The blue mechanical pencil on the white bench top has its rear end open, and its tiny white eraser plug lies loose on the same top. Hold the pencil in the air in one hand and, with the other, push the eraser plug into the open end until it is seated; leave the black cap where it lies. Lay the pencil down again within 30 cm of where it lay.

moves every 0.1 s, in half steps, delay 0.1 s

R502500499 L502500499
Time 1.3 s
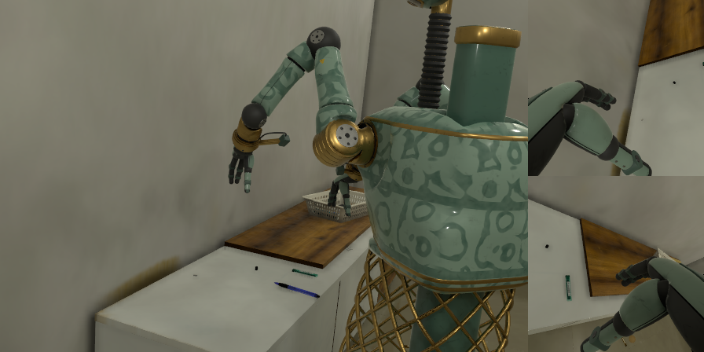C511 R558585609500600500466500594081t513490603i518589604m503590605e604500591 L491566572500600500534500406081t513510603i518411604m503411605e531481545

Lm500501500
Li498500500m500516499
Li496500500m500537488
Li496500500m501548468
Li497500500m502537463
Lm501517472
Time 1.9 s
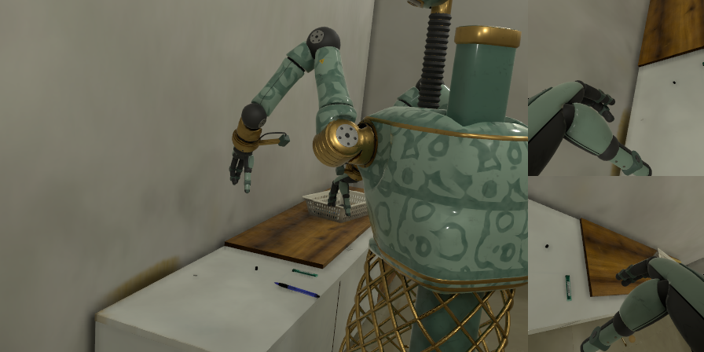C511 R558585609500600500466500594081t513490603i518589604m503590605e604500591 L491566572500600500534500406069t513510603i515411604m504446594e531481545

hold
Lm500502494
Lm500500496
Rm500499500
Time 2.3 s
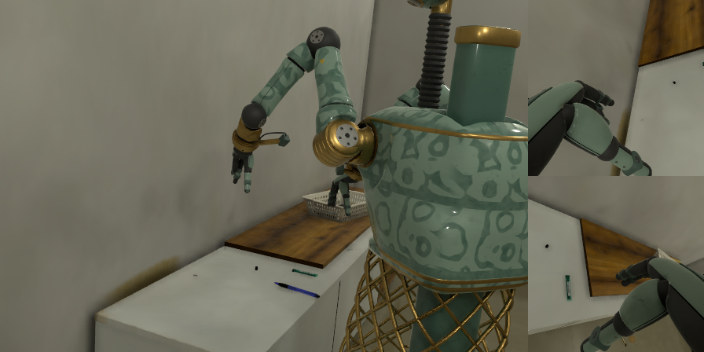C511 R558585609500600500466500594081t513490603i518589604m503590605e604500591 L491566572500600500534500406061t513511603i513411604m505464566e531481545

Ri498500500m500484499
Ri496500500m500463488
Ri496500500m501452468
Ri497500500m502463463
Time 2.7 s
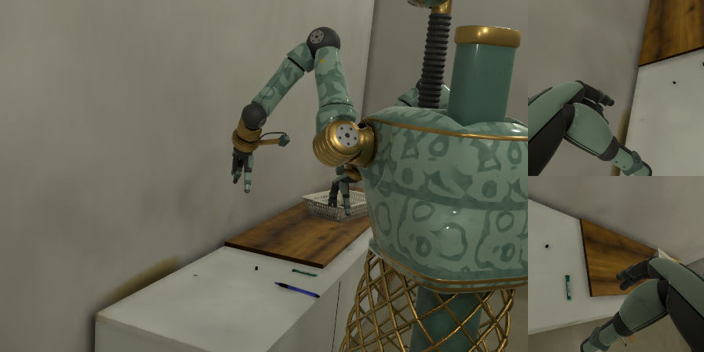C511 R558585609500600500466500594081t513490603i517589604m503581605e604500591 L491566572500600500534500406061t513511603i513411604m505463563e531481545

Rm501483472
hold
Rm500498494
Rt500501500m500500496 Lt500499500
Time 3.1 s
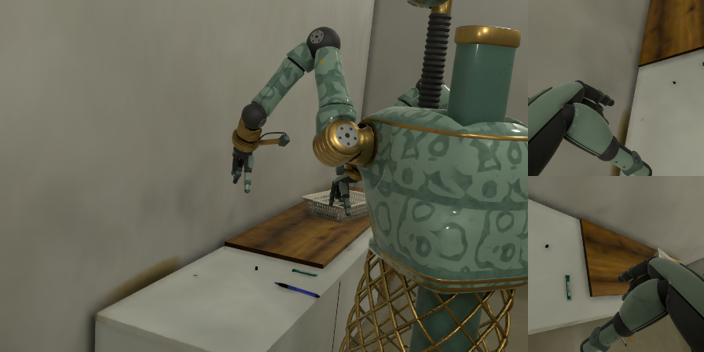C511 R558585609500600500466500594061t513489603i513589604m505537567e604500591 L491566572500600500534500406061t513511603i513411604m505463563e531481545

R501500498500498500500t500508501i499492501 L500500500t500492501i499508501
R499500496500494500500t500511498i499489497 L497500503501500502500t500489498i500511497
R497500495502486501500t500514492i500486491 L491502506500500506500t500486492i500514491
R497502495502478501500t500513487i500488487 L485502512500502508500t500487487i500512487
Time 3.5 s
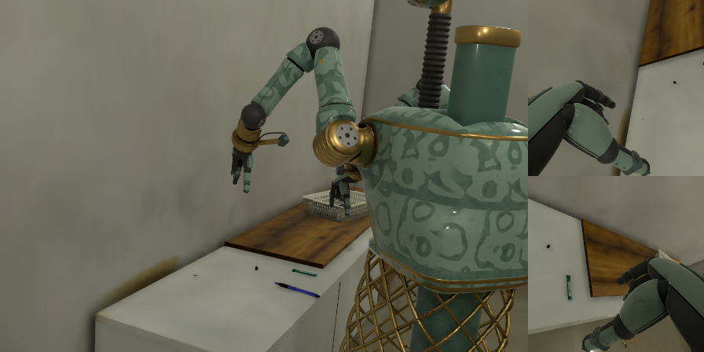C511 R558585608500600500465500594054t513494604i513584605m505537563e604500591 L491566572500600500534500406054t513506604i513416605m505463563e530481545

R494502493502472499500t500510489i501490490 L480504518500502508500t500490489i500510490
R490502492502466499500t500511493i501490495 L477506521501502510500t500489493i500510495
R487502491502464499500t500510497i501490498 L475506523499502513500t500490497i501510498
R489502490502464499500i501495500 L473504524499502513500t501490499i502512500
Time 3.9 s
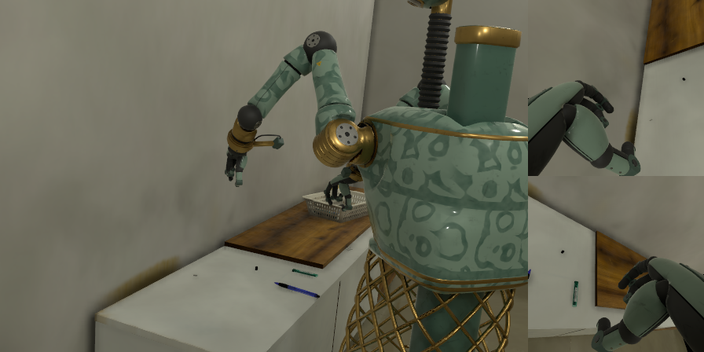C511 R556585607500600502449499586030t513510592i513568592m505537563e606500592 L487567576495600500533501406030t513490592i513432592m505463563e529483548

R491502490504464501500t501503500i501495500 L473504524501502510500t501490500i501510500
R491502490504464501500i500497500 L473504522501500510500t501493500i500505500
R489502490502462501500 L475506521501502512500i500504500
R487502491502462499500t500502500 L475506523501502512500t500501499i500502499
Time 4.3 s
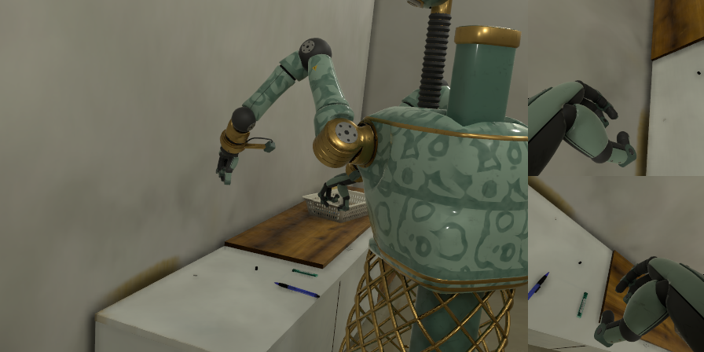C511 R553586605500600504425497566018t514518591i514559592m505537563e608501593 L479568582486599499532504405011t514478591i514445592m505463563e527487552

R489502490502464499500t500501499i501498499 L473504524499502513500t500500498i502508497m500500498
R489502490502464499500t500505498i501494498m501500498 L473504522499502513500t500501500i500501500m501500500
R490502492502464501500t500501499i500498499m500500499 L473506522501500512500t500498500i500501500
R489504490502464501500t500505499i500496499m500500498 L473506522501502512500t501493498i501505498m500500499
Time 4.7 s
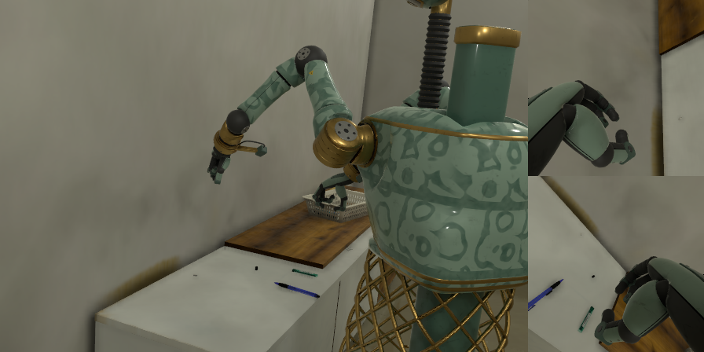C511 R550586604499600506410496542014t514520590i515556591m505537562e609502594 L473570587477597499529506405007t514477590i516450590m505463562e526491556

R489502490502464499500t500500501i499503501m500500501 L475504523499502513500t501498500i500498500m499500500
R491502490504464499500 L475504523501502512500
R491502490504464501500 L473506524501502512500m500500501
R489502490502464501500 L473506522499502511500
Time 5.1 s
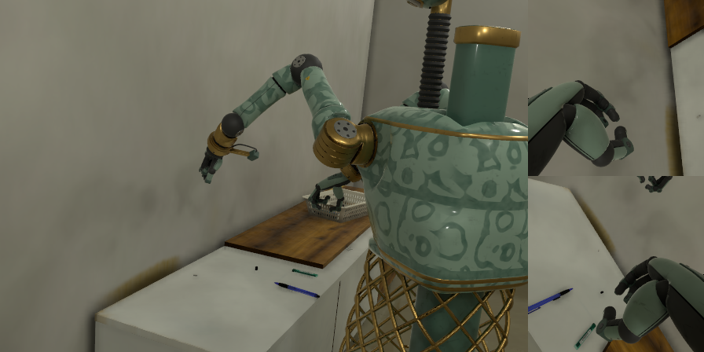C511 R547587602497600507401496516012t514522590i514556591m505537562e609503594 L466571592469595500527509404005t515473590i516449591m505464562e524496559

R490502492502464499500 L475504521499502511500
R490502492502462499500 L475504523501502512500
R489502490502462501500 L473506522501502512500
R489502490502464501500 L473506522501502512500
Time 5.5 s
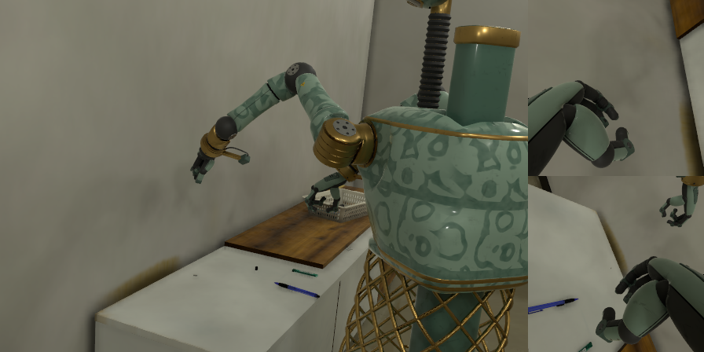C511 R545587601495600508400496492013t514521591i514558591m505537562e607506595 L460572597462593499526510404007t515474590i515447591m505464562e521500561

R489502490502464499500 L475506521501502512500
R489502490504464499500 L475506523499500513500
R491502490504464501500 L473504524499500513500
R491502490502464501500e477522498 L473504522501502512500
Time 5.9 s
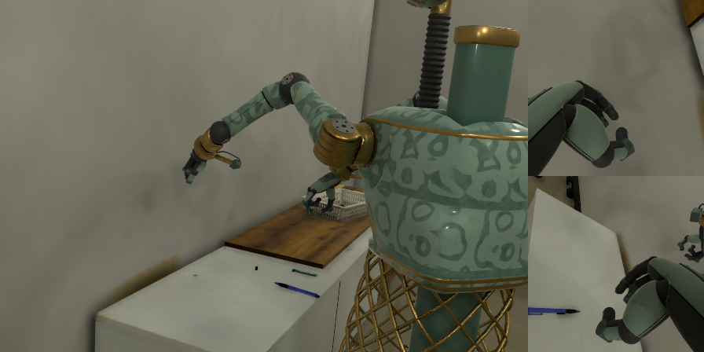C511 R542588599493599509408497461013t514521591i514558591m505537562e605509595 L453574603453588500523512404007t515474590i515447591m505464562e519506563

R490502492502464499500 L475504521501502512500
R489502490502464499500 L475506521501502512500
R489502490502464501500 L475506521501502512500
R489502490504464501500 L475504521499502511500
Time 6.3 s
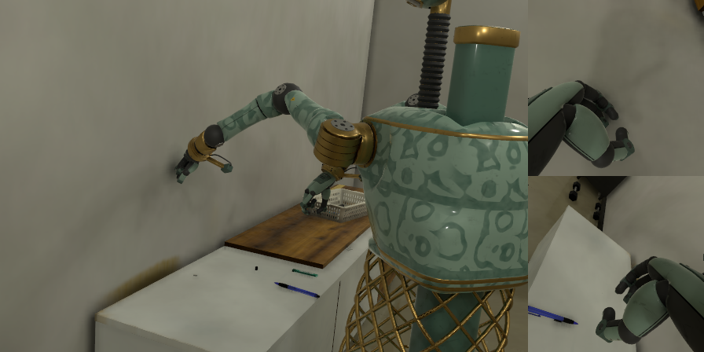C511 R539588597491599508422498437013t514521591i514558591m505537562e600513595 L446575608446584500521514403007t515474590i515447591m505464562e515513564

R490502492504466499500 L472506520499502511500m500499501
R496504501500500500500 L498506501500500500500m500496505
R498506507 L494510502499500498500i498494503
R497502505 L489512505i498495503m500495506
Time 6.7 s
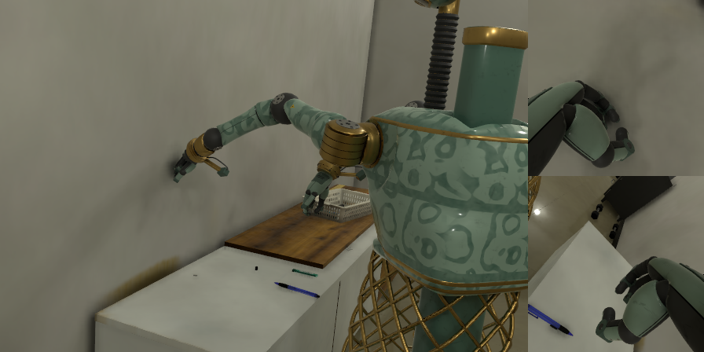C511 R538588595488599509434499425013t514521591i514558591m505537562e597517593 L444575611440580502517516403003t515475590i516450590m505467558e513518565

L488510503i498494503m500494507
R495504503
Li497492503m500493508
R495504503 L492510500m500493509
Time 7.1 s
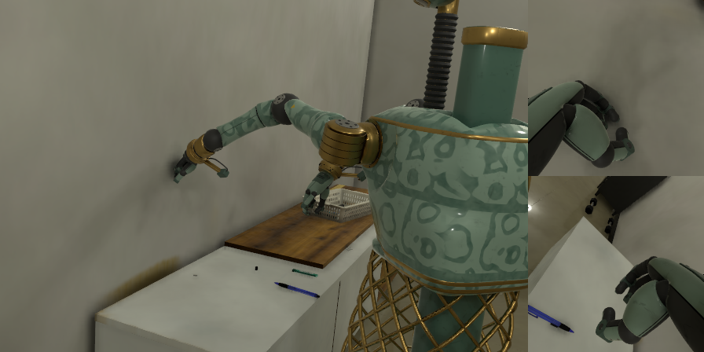C511 R538588596488599509432498427013t514521591i514558591m505537562e597516594 L444575611439579504515516403003t515474590i516451590m505467558e513519565

L494510500i497491503m500492509
L494508500i497491503m500492509
L494508500i497491503m500492508
L496508499m500492508
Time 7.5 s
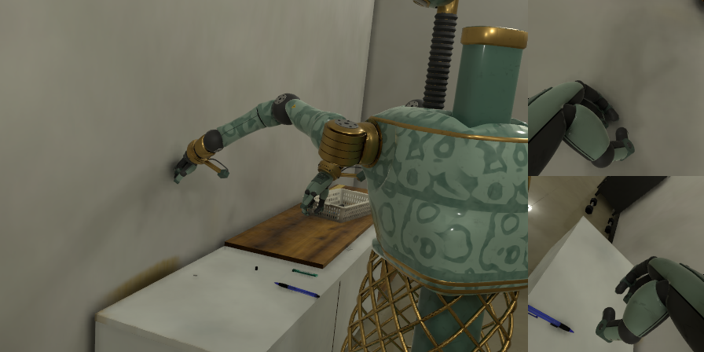C511 R538588596489599509432498427013t514521591i514558591m505537562e597516594 L445575611439579504515516403004t515474590i515449591m505466560e514519565

L496508499
L496506499
L498506499m499492507
Li498497500
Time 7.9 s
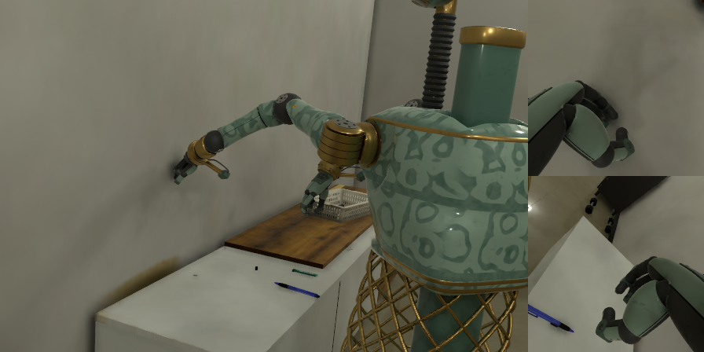C511 R538588596489599509432498427013t514521591i514558591m505537562e597516594 L445576610439579504516516403008t515475590i514445593m506464562e515518566

L498504501i499498500
R498502499 L502504499i499500500
R499500496500498500500 L508502498
R500500494 L516496498i500503499
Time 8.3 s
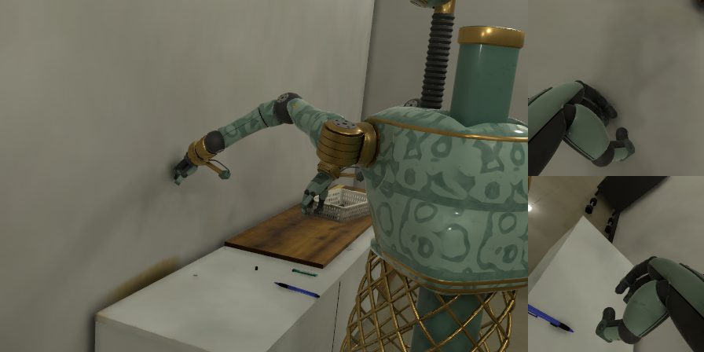C511 R538588596489599508432498427013t514521591i514558591m505537562e597516594 L445576610439579503516516403010t515475590i514442593m506462564e516518566

R500498492500496500500 L524484498497502497500i501504498m499497502
R503496489 L529466509498508501500i501504498m499499501
R505496486502498501500 L530450519501514504500m500504497
R505496488502498501500 L528442528502520506500m500505496
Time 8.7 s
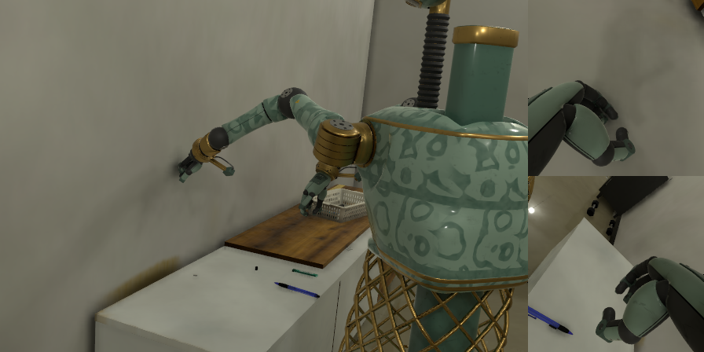C511 R537588595489599508433499425013t514521591i514558591m505537562e598515594 L449573612440580504514515402011t515475590i515446592m505457568e520513567

R505496488501496502500 L522448536502524506500m500505496
R502500493 L518470537503528503500
R498502499500498500500 L518494530507530502500m500502498
R497502503 L521520523508532500500
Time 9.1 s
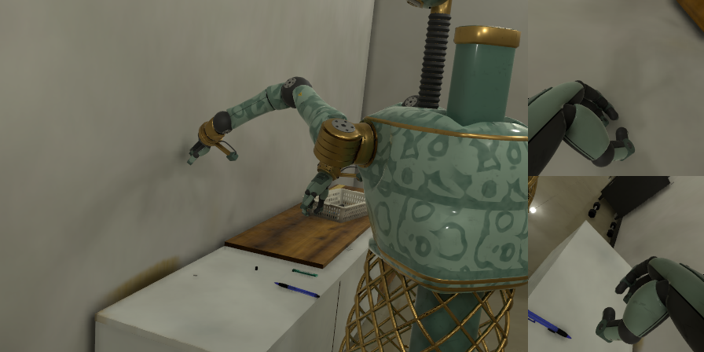C511 R538588593488599509435498424013t514521591i514558591m505537562e598514594 L453563619439577516496517401007t515474590i515447591m505463564e520508565

R499502502501500498500 L523536517508534498500
R499502502 L524542514510536497500
R497500505 L524542512510534499500
R497502505 L521540511510530499500
